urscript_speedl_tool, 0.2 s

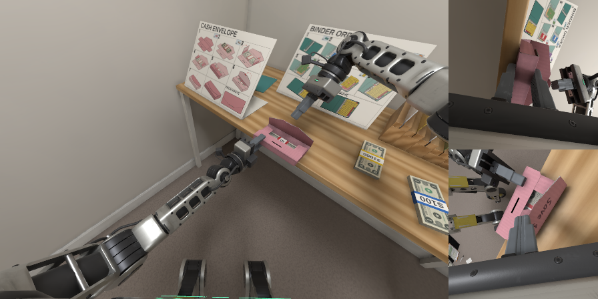R 233 308 419, -52 82 -24, 5 31 95, 0. L 133 408 400, 71 -1 70, -1 -100 -1, 24. Base. Camera 1200, 0 75 66, 100 0 0

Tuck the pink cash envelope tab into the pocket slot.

speedl(in_tool([-0.017, 0.030, -0.038, 0.12, 0.93, 1.31]), a=5) # right
rq_move(177) # right
speedl(in_tool([0.000, 0.000, 0.000, 0.00, 0.00, 0.00]), a=5) # left
rq_move(221) # left
set_base([0.000, 0.000, 0.00])
